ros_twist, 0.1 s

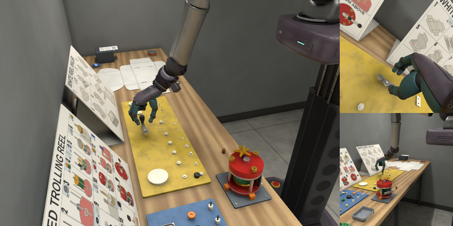R 617 -69 69, 10 1 -99, 99 11 10, 33, tips 15 23 124, 24 71 125, 6 71 125, -10 40 66, -22 39 60. Base. Camera 629 773 614, -11 -84 -53, -99 15 -3

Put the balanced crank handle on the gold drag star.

twist: {linear: {x: 0.008, y: 0.003, z: -0.066}, angular: {x: 0.00, y: 0.00, z: 0.00}}
gripper: {position: 0.033}
thumb: {thumb_x: 0.000, thumb_y: 0.000, thumb_z: 0.000}
index: {index_x: 0.000, index_y: 0.000, index_z: 0.000}
middle: {middle_x: 0.000, middle_y: 0.000, middle_z: 0.000}
ring: {ring_x: 0.000, ring_y: 0.000, ring_z: 0.000}
little: {little_x: 0.000, little_y: 0.000, little_z: 0.000}
cmd_vel: {linear: {x: 0.000, y: 0.000}, angular: {z: 0.00}}
